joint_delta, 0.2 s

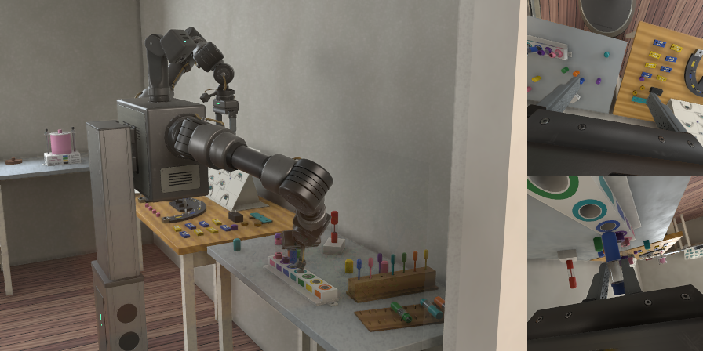R joints 66 70 -113 120 -5 9 49, 390 -222 109, 22 83 -52, -97 26 0, 22. L joints 137 28 -94 137 -69 41 -154, 332 159 422, 0 0 -100, 0 100 0, 110. Torso joints 842. Base. Camera -492 -1811 734, 43 88 -21, 90 -44 -2

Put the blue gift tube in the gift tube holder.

R485495499491519507493498 L500500500501500500500500 B500500500
